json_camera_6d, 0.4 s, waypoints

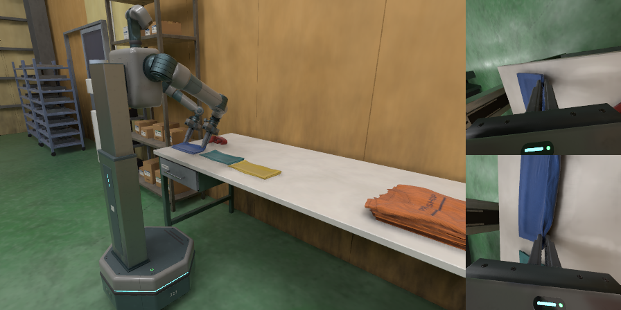R -212 -59 1977, -38 92 -10, 61 33 72, 8. L -365 -105 2132, -38 92 -10, 62 33 71, 6. Base. Camera 1356, -1 -96 -30
{"right": {"position": [-0.212, -0.059, 1.977], "rotation": [-0.693, -0.211, 0.689, 0.614, 0.329, 0.718], "gripper": 0.008}, "left": {"position": [-0.365, -0.105, 2.132], "rotation": [-0.688, -0.207, 0.695, 0.620, 0.331, 0.712], "gripper": 0.006}, "base": [0.000, 0.000, 0.000]}

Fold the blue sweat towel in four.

{"right": {"position": [-0.213, -0.058, 1.976], "rotation": [-0.693, -0.210, 0.689, 0.613, 0.330, 0.718], "gripper": 0.024}, "left": {"position": [-0.364, -0.105, 2.132], "rotation": [-0.688, -0.205, 0.696, 0.620, 0.332, 0.711], "gripper": 0.024}, "base": [0.000, 0.000, 0.000]}
